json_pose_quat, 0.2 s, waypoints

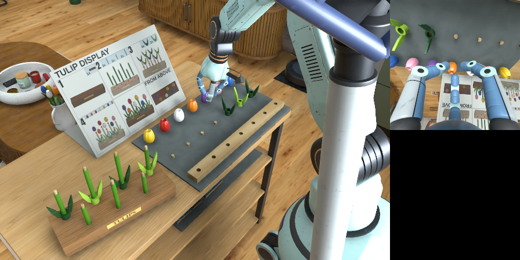R 464 -154 125, 18 2 -98, 39 92 9, 24, tips 0 -20 146, 17 10 147, -17 10 146. Base. Camera -118 590 833, 48 -55 -68, -76 -65 0
{"arm": {"position": [0.464, -0.154, 0.125], "rotation": [0.085, 0.202, 0.975, 0.030], "gripper": 0.024, "thumb": [0.000, -0.020, 0.146], "index": [0.017, 0.010, 0.147], "middle": [-0.017, 0.010, 0.146]}, "base": [0.000, 0.000, 0.000]}

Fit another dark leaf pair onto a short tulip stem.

{"arm": {"position": [0.463, -0.201, 0.113], "rotation": [0.089, 0.249, 0.964, 0.023], "gripper": 0.023}}
